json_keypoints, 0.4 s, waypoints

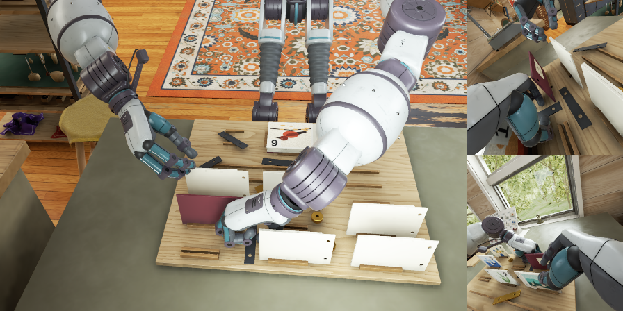R 810 -231 142, 1 77 -64, 100 -1 0, 16, tips 21 40 153, 30 76 154, 6 76 155. L 923 -93 12, 0 0 -100, -7 100 0, 13, tips 24 -35 133, 26 -82 135, 9 -55 93. Base. Camera 1431 -30 772, -71 -11 -70, -11 99 -5
{"right": {"points": [808.9, -323.1, 218.5, 791.5, -230.5, 142.0, 827.6, -230.8, 142.0], "thumb": [21.4, 39.7, 153.1], "index": [29.5, 76.3, 154.3], "middle": [6.1, 76.2, 154.5]}, "left": {"points": [922.9, -93.0, 132.3, 921.9, -76.5, 12.3, 924.1, -109.7, 12.3], "thumb": [24.5, -34.6, 133.4], "index": [26.0, -81.9, 134.9], "middle": [8.7, -54.5, 92.5]}, "base": [0.0, 0.0, 0.000]}

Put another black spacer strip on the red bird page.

{"right": {"points": [809.1, -323.2, 218.3, 791.7, -230.6, 141.9, 827.7, -230.8, 141.8], "thumb": [21.4, 39.8, 153.1], "index": [29.5, 76.2, 154.3], "middle": [6.1, 75.7, 153.7]}, "left": {"points": [923.0, -92.8, 131.2, 922.1, -79.2, 11.2, 924.0, -106.2, 11.2], "thumb": [24.5, -38.6, 133.4], "index": [26.0, -76.6, 135.2], "middle": [8.8, -54.7, 92.1]}, "base": [-0.1, 0.1, 0.000]}
